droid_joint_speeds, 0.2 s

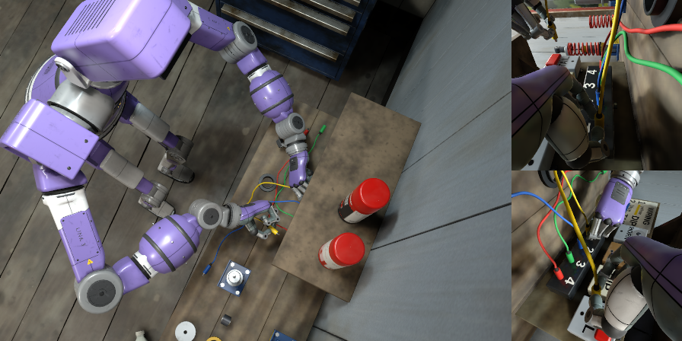R joints 80 49 -84 116 4 -44 -7, 550 -97 155, 83 -23 -51, 18 97 -14, 1, tips 18 35 107, 20 57 109, 7 45 62, -11 43 56. L joints 57 31 -56 70 -16 20 1, 615 70 58, 86 -22 -46, 5 94 -34, 6, tips 17 -31 107, 18 -58 109, 6 -45 62, -11 -43 56. Torso joints 428. Base. Camera 538 -286 1320, -9 26 -96, 90 43 3

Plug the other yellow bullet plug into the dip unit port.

[0.00, 0.00, 0.00, 0.00, 0.00, 0.00, 0.00, 1.00, 0.000, 0.000, 0.000, 0.000, 0.000, 0.000, 0.000, 0.000, 0.000, 0.000, 0.000, 0.000, 0.00, 0.00, 0.00, 0.00, 0.00, 0.00, 0.00, 0.84, 0.001, 0.015, 0.000, -0.002, -0.039, -0.006, 0.000, 0.008, 0.028, 0.000, 0.002, 0.020, 0.000, 0.000, 0.000, 0.00]
